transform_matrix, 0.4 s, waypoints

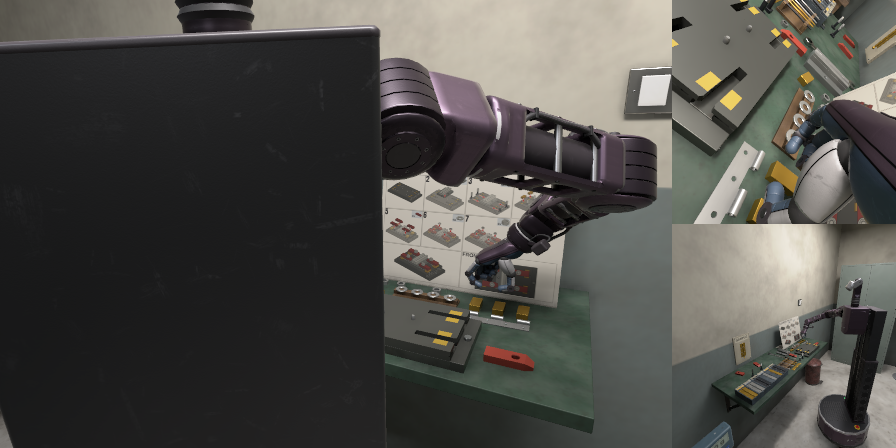R 420 -418 65, 0 1 -100, 53 85 1, 18, tips 14 18 91, 14 61 92, 6 37 62, -8 34 55, -18 33 50. Base. Camera -365 -89 469, 96 -2 -29, -4 -100 -5
matrix: -0.850 0.527 0.003 0.420 0.527 0.850 0.006 -0.418 0.001 0.007 -1.000 0.065; gripper: 0.018; thumb: 0.014 0.018 0.091; index: 0.014 0.061 0.092; middle: 0.006 0.037 0.062; ring: -0.008 0.034 0.055; little: -0.018 0.033 0.050
base: 0.000 0.000 0.000

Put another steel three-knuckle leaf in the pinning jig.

matrix: -0.867 0.497 -0.004 0.393 0.497 0.868 0.000 -0.475 0.004 -0.002 -1.000 0.047; index: 0.013 0.061 0.092; ring: -0.008 0.034 0.056; little: -0.018 0.033 0.049
